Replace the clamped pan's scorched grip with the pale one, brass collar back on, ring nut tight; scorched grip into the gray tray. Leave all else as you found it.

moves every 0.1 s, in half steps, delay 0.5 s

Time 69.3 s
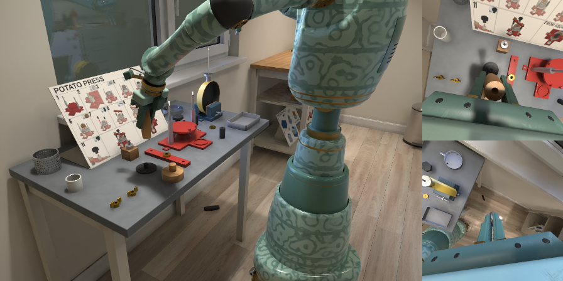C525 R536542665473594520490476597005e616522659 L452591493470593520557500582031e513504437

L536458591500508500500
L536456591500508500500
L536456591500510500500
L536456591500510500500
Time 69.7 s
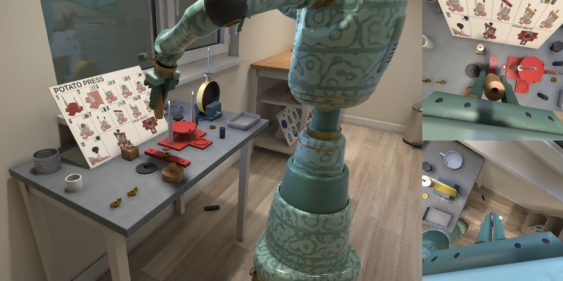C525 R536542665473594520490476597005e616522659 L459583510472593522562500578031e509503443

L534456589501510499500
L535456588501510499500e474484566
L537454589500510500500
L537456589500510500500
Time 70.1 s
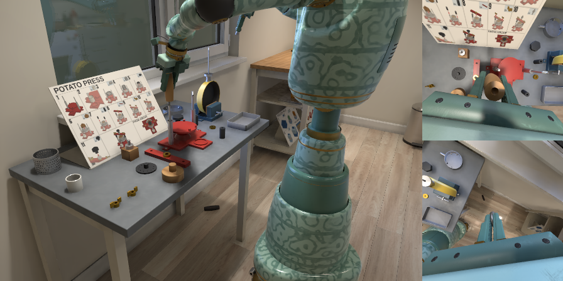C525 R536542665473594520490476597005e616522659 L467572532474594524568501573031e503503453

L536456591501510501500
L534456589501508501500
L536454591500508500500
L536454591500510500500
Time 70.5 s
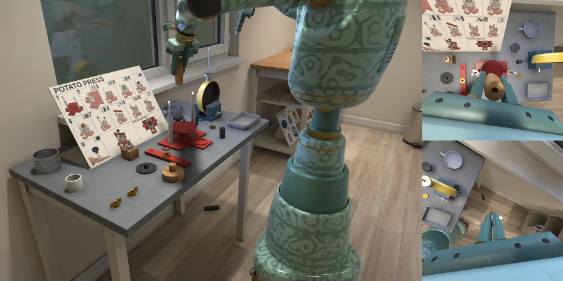C525 R536542665473594520490476597005e616522659 L474564549476594526573500569031e497500467

L535456588501510501500
L535456588501510501500
L535456588500510500500
L536454591500510500500
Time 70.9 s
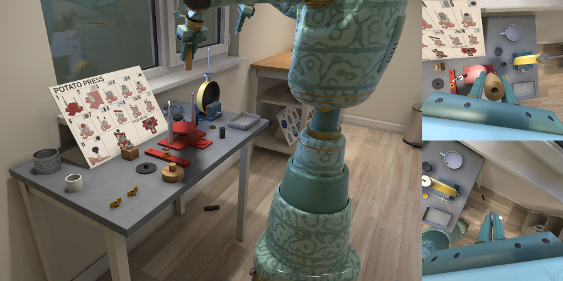C525 R536542665473594520490476597005e616522659 L481555569477594527577500564031e494496484

L536454591503510500500
L535458588503508500500
L534470581501508501500
L529488571501508501500
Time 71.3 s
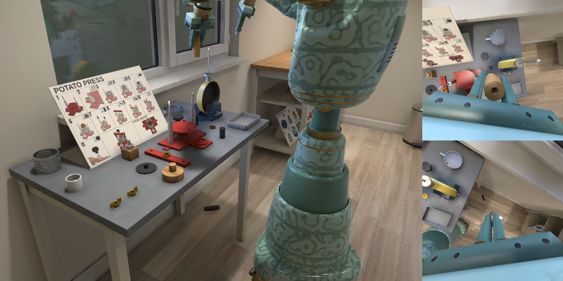C525 R536542665473594520490476597005e616522659 L489546588479594529582500558031e495492503

L517514543
L505530513
L499524499
hold
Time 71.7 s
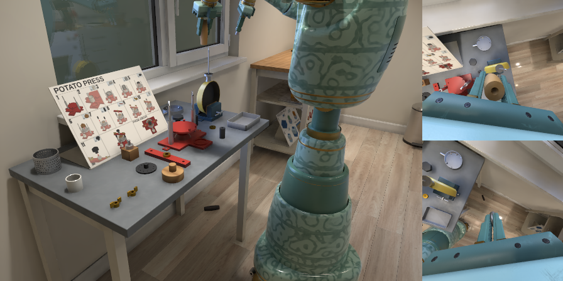C525 R536542665473594520490476597005e616522659 L497537608482594530585500552031e502487521

hold
hold
L500510497
L500520497
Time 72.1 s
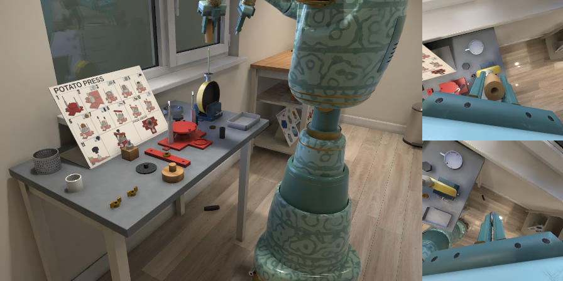C525 R536542665473594520490476597005e616522659 L500540616483593531587500550031e504490526

L501522499
L501516499
L501508499
hold
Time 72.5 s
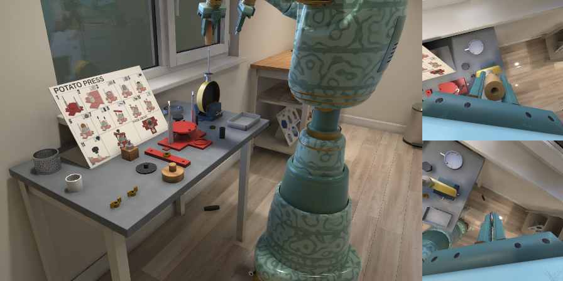C525 R536542665473594520490476597005e616522659 L500541616482593531587500550031e504490526

hold
hold
L501516499
L501534499
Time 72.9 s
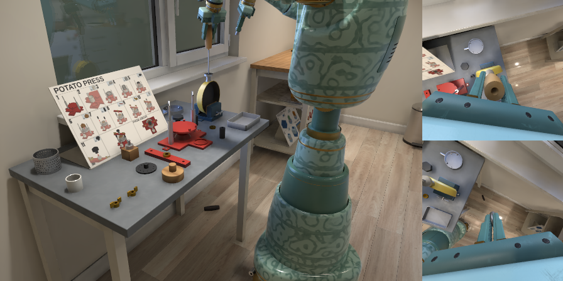C525 R536542665473594520490476597005e616522659 L500545616482593531587500550031e504492526

L500554500
L500568500
L501576499
L501574499
L501560499
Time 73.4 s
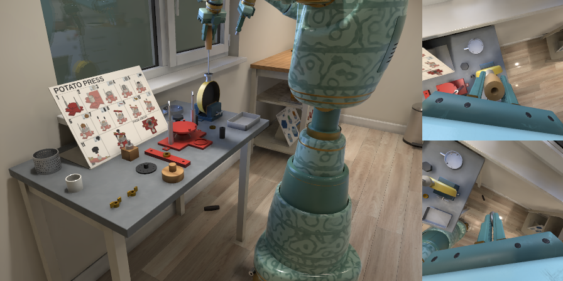C525 R536542665473594520490476597005e616522659 L500548615483593531587500550031e504495526

L501546499
L501532499
L501522499
L501512499
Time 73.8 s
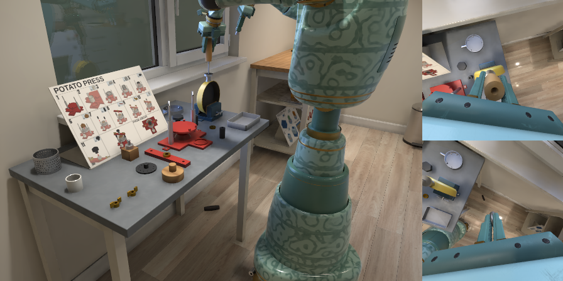C525 R536542665473594520490476597005e616522659 L500564616483594531587500550031e506504527

hold
hold
L500498500
hold
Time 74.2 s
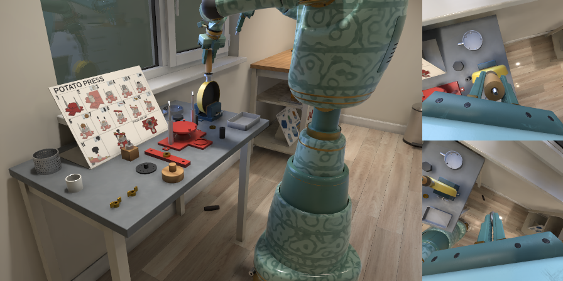C525 R536542665473594520490476597005e616522659 L500572615482593531587500550031e507508527

hold
hold
L501500499500500500527
hold
hold
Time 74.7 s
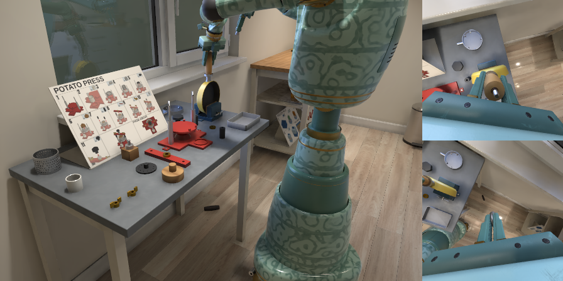C525 R536542665473594520490476597005e616522659 L500573615483593531587500550031e507509527

hold
hold
hold
L509494484
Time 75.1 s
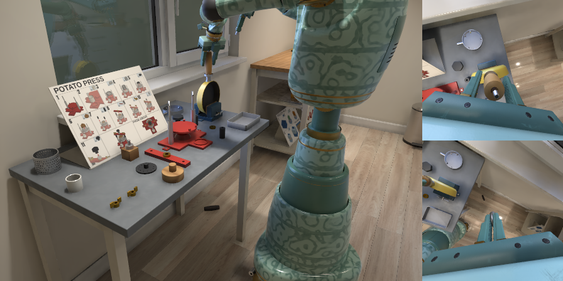C525 R536542665473594520490476597005e616522659 L500573615483593531587500550058e507509527

L519488465
L529486445
L534496431500500500486
L525530433499498499500
L509566443499496499500
L500586450497494500500
L497590453497494500500
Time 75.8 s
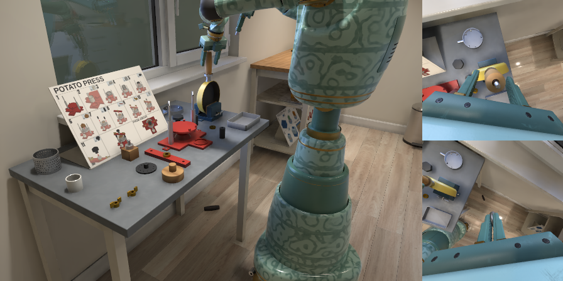C525 R536542665473594520490476597005e616522659 L502571611482593531587500550058e503507521

L498590455500494500500
L497590453500494500500
L497590453500494500500
L496588455500494500500
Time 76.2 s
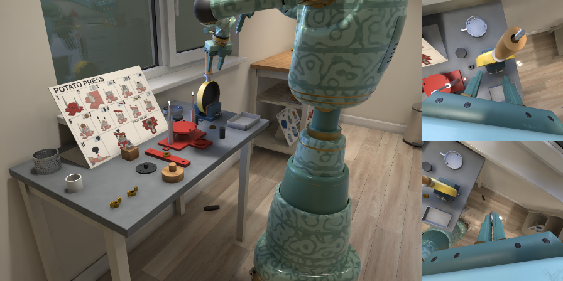C525 R536542665473594520490476597005e616522659 L506580598482593531586500552044e501513511

L497586459500494500500
L499578466500496500500
L499560477
L501542490
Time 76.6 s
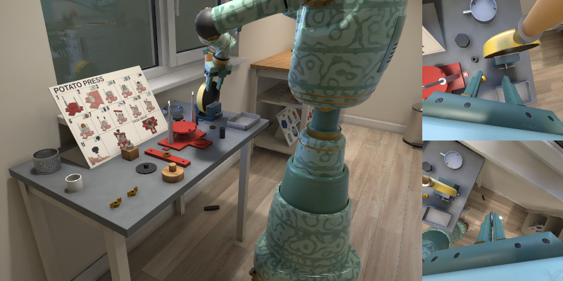C525 R536542665473594520490476597005e616522659 L505600588480594529583500556044e503524505

L500522497
L500506500500498500500
hold
hold
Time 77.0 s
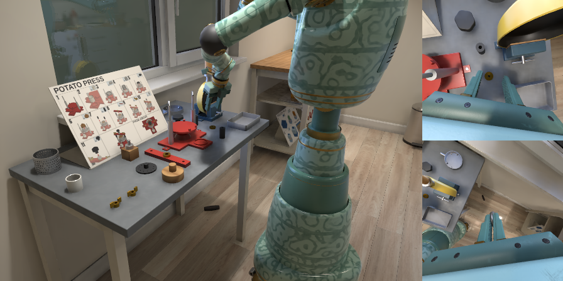C525 R536542665473594520490476597005e616522659 L505618580480594528581500559044e507534501

L503516500
L503534500
L500544500
L500546500
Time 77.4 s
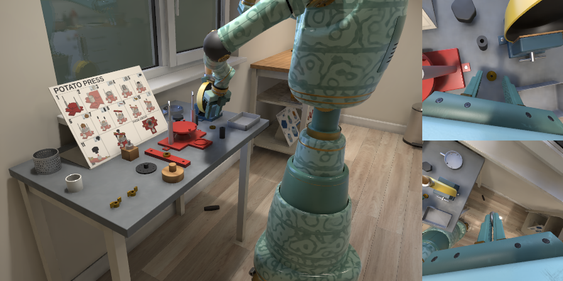C525 R536542665473594520490476597005e616522659 L505622579480594528581500559044e508535501

L501538499
L501526499
hold
L500502500
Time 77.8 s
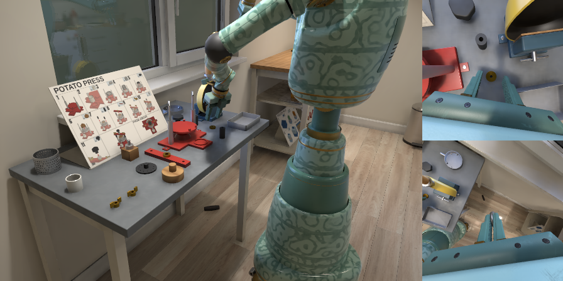C525 R536542665473594520490476597005e616522659 L505627580480594528581500559044e511539503

hold
hold
L501500499500500500460
L501500499500500500460
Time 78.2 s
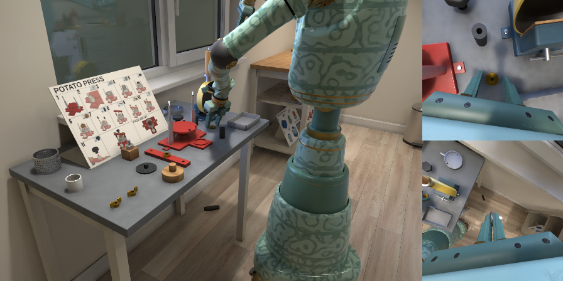C525 R536542665473594520490476597005e616522659 L505634580480594528581500559044e514542504

L500498500500500500471
L500498500
hold
hold
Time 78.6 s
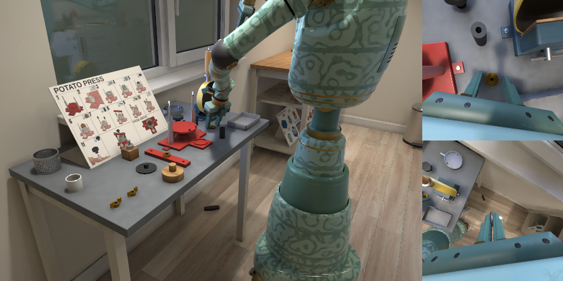C525 R536542665473594520490476597005e616522659 L505635580480594528581500559026e514542504

L501480499
L500458500
L499434501e467460488
L502416504
L502404516500502500500
L501400525500504500500
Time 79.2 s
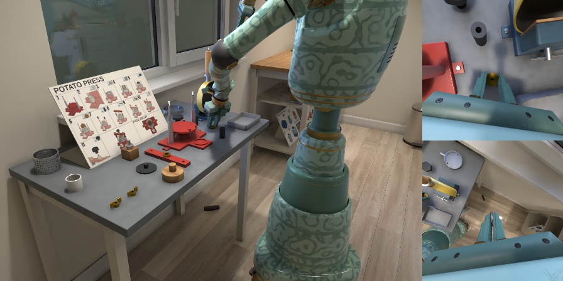C525 R536542665473594520490476597005e616522659 L505632579479594528581500559026e514541504

L500400533499504499500
L501402534499504499500
L503402535500504500500
L500400535500504500500
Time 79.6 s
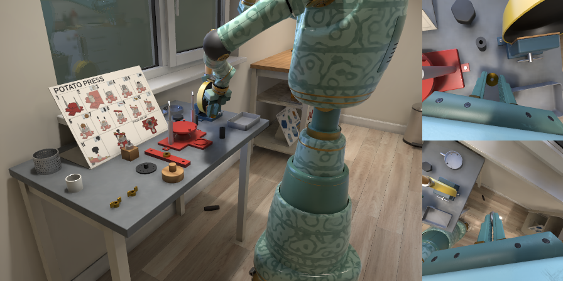C525 R536542665473594520490476597005e616522659 L505616581479594528581500559026e506532501

L500400535500504500500
L501402534499504499500
L503400535500506500500
L501402534
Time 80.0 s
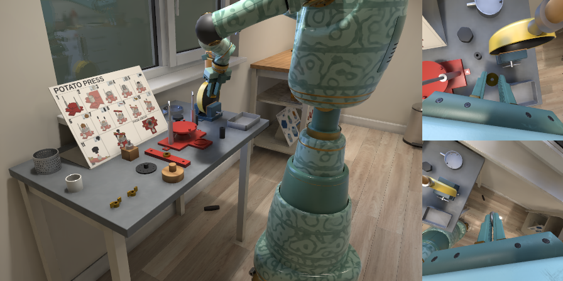C525 R536542665473594520490476597005e616522659 L505595588480594529583500556026e501521505

L501402534500504500500
L501402534499504499500
L500406535500504500500
L498418534500504500500
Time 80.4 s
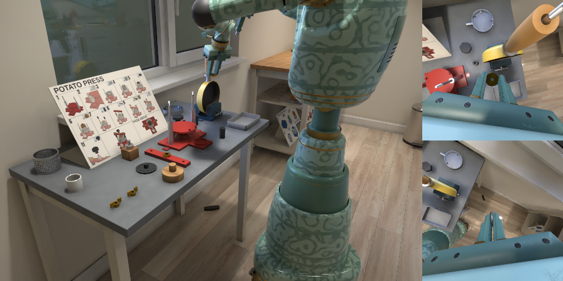C525 R536542665473594520490476597005e616522659 L505574596482594529585500553026e499509510

L494454533
L490492529
L492506517
hold
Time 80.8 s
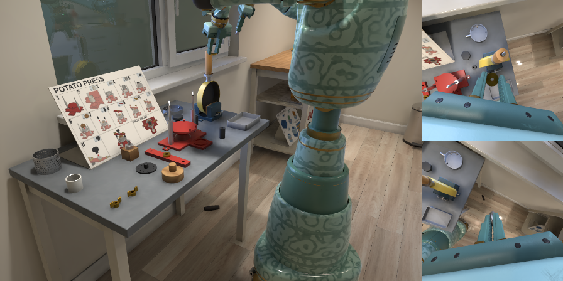C525 R536542665473594520490476597005e616522659 L505553603483594530586500551026e499497516

hold
L501498499
L500500503
L491502516
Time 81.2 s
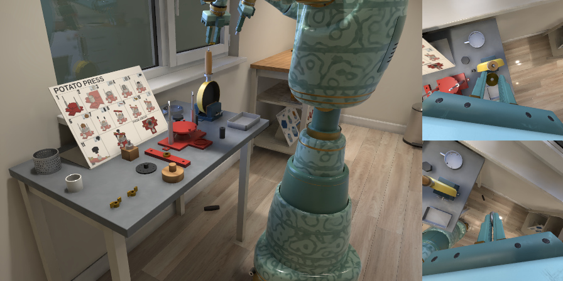C525 R536542665473594520490476597005e616522659 L503548609483594530587500550026e502494521

L484506529
L485516527
L492522517
L496524507
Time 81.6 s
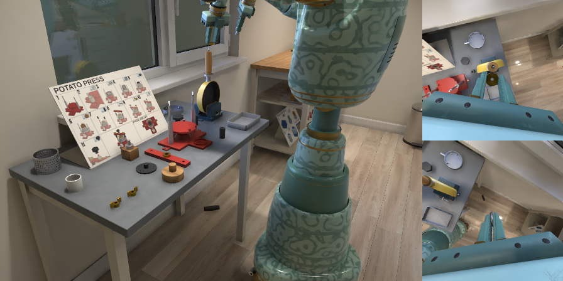C525 R536542665473594520490476597005e616522659 L503548609483594530587500550026e502494521

L500518500
L501510499
hold
hold
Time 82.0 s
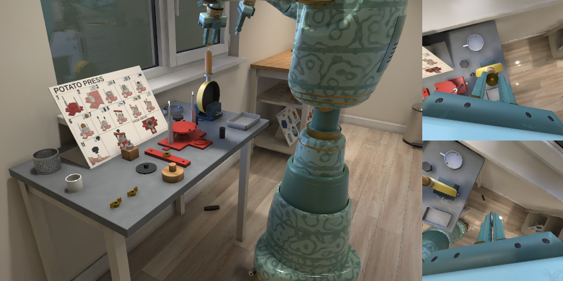C525 R536542665473594520490476597005e616522659 L501551614483594530587500550026e504496526

hold
L499504499
L499508499
L500510500
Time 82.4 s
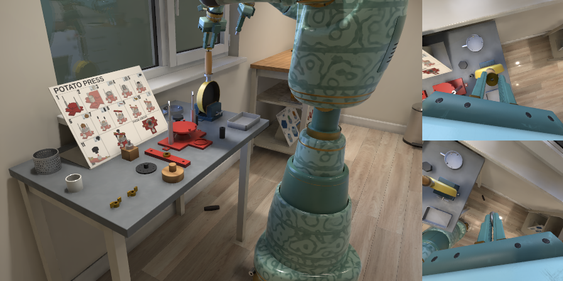C525 R536542665473594520490476597005e616522659 L500554615483594530587500550026e504498526

L501508499
L501504499
hold
hold
L500500500500500500520
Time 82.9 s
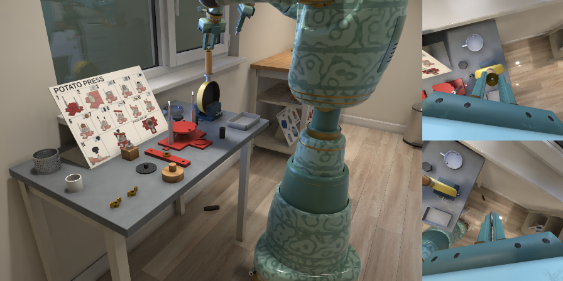C525 R536542665473594520490476597005e616522659 L500556615483594530587500550026e505499526

hold
hold
hold
hold
hold
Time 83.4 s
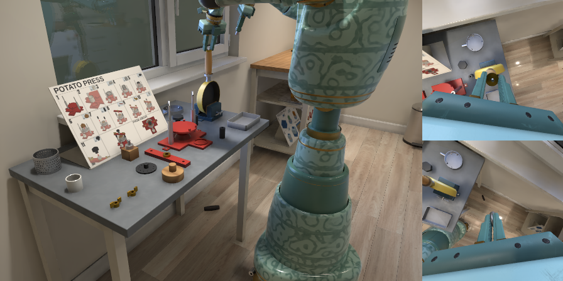C525 R536542665473594520490476597005e616522659 L500557615483594530587500550028e505499526

L501480499
L500460497
L491446480500496500500
R500498497 L480444460500492500500
R491498486500498497500 L465460435500486500500
R482496472498494496500 L455482417500482500500
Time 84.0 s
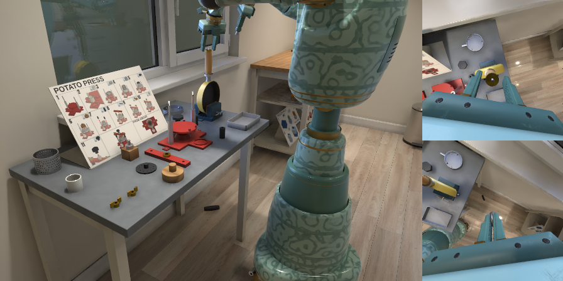C525 R536542665473594520490476597005e616522659 L500556615483594530587500550046e504498526

R470494453497488492500 L449494408499478499500
R458494436495484490500 L447496407499478499500
R449494425494484489500 L450496407499478499500
R445492418493482488500 L450496407499480499500
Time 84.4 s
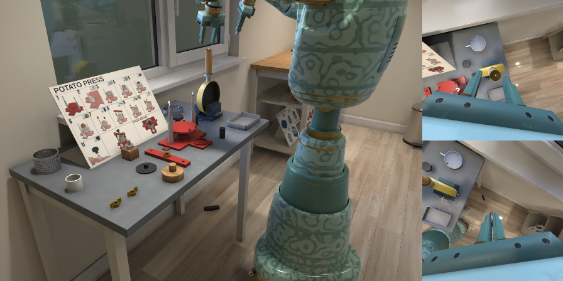C525 R536542665473594520490477597005e615521658 L497545609482594530585500553046e500492518

R445490416492480485500 L450496407499480499500
R445490416494478486500e421478453 L450496410497480500500
R443490414494480486500 L453496415499480501500
R445492416494480486500 L461494425500482500500
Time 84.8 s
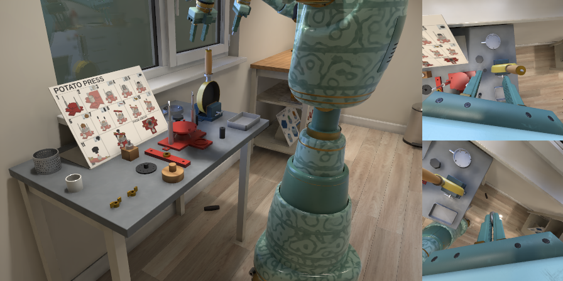C525 R527542652478597515478481596005e604518655 L485544587477594526574500567046e495491501

R443492417493480488500 L471496443499486499500
R445494418493480488500 L480496462499492499500
R454510429494484489500 L491498483500496500500
R464526445496486493500 L497498494
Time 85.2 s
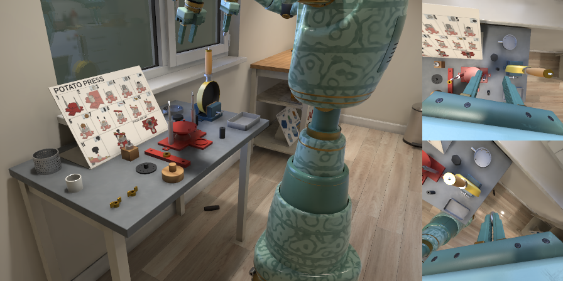C525 R516540636487599508464488593005e587512645 L475543570474594522565500576046e494490484

R479536470497492497500
R493536490
R500524500
hold
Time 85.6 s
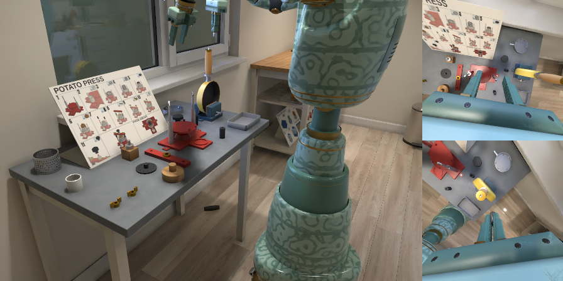C525 R503540616498600501449498586005e572506630 L469542559473594520558499582046e495490477

hold
hold
hold
R503508500
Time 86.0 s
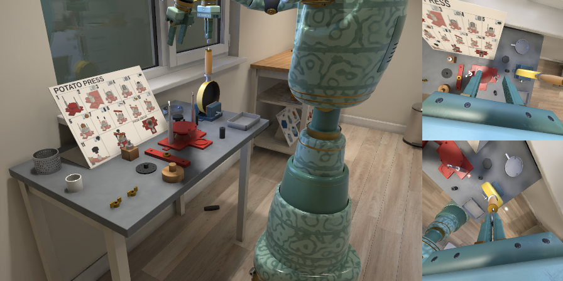C525 R500546612500600500446500584005e570510625 L469542559473594520558500582046e495490477

R503516500
R500516500
R500512500
R501512499
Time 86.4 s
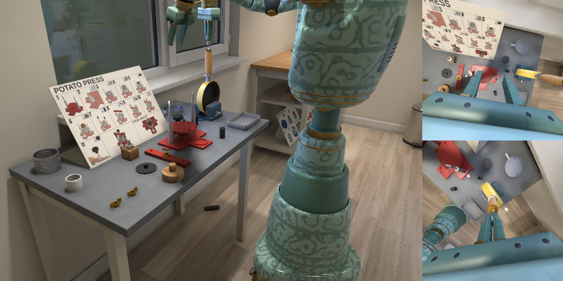C525 R500547612500600500446500584005e570510625 L469542559473594520558500582046e495490477

R501514499
R501508501
hold
hold
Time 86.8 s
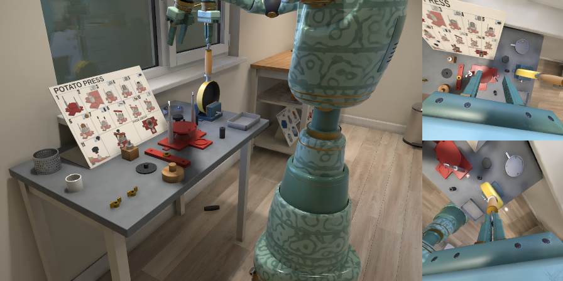C525 R500550612500600500446500584005e570512624 L469542559473594520558500582046e495490477

hold
R504504501501542499500
R504504501501586499500
R504502501499604499500
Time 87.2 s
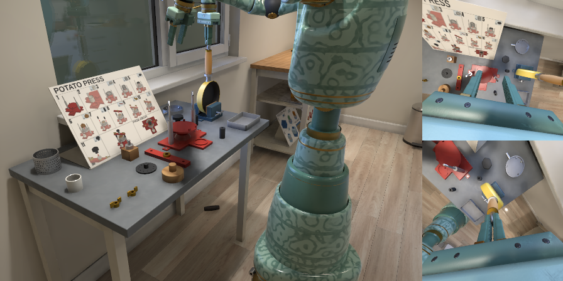C525 R500551612499600500446500584005e570513624 L469542559473594520558500582046e495490477

R504502501499604499500
R503502500499604499500
R504502498499606499500
R504502498499606499500
R504502498499606499500
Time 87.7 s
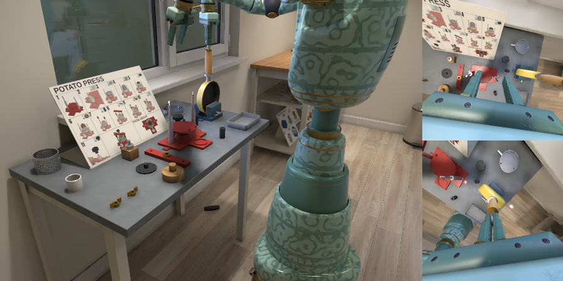C525 R500551612499600500493500600005e570511625 L469542559473594520558500582046e495490477

R503502497499604499500
R503502497499606499500
R501502496497606500500
R501502496497604500500
